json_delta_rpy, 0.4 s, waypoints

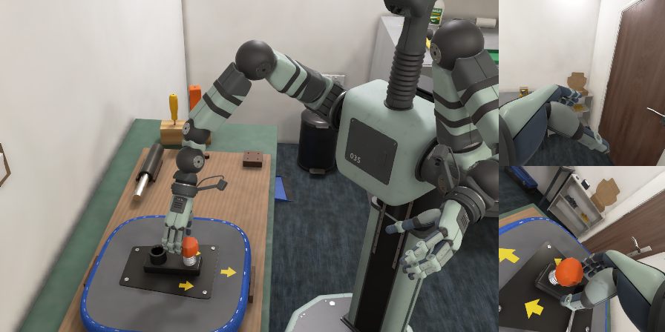R 561 -180 161, 2 0 -100, 79 61 2, 58, tips 13 5 105, 18 77 105, 3 75 105, -11 75 102. L 433 310 469, 75 -47 -47, -61 -76 -23, 81, tips 13 10 103, 18 -89 104, 3 -89 105, -11 -90 102. Base. Camera 944 594 992, -49 -65 -58, -81 59 2

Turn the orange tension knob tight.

{"right": {"position": {"x": 4.8, "y": 37.8, "z": -0.2}, "rotation": {"roll": 0.0, "pitch": 0.0, "yaw": -0.1}, "grip": 0.61, "thumb": {"thumb_x": -0.2, "thumb_y": -0.3, "thumb_z": 0.0}, "index": {"index_x": -0.3, "index_y": -1.7, "index_z": 0.4}, "middle": {"middle_x": -0.3, "middle_y": -1.1, "middle_z": -0.1}, "ring": {"ring_x": 0.3, "ring_y": -0.4, "ring_z": 0.3}}, "left": {"position": {"x": 0.8, "y": 0.2, "z": -0.3}}, "base": {"forward": -0.2, "left": -0.3, "turn_left": -0.1}}
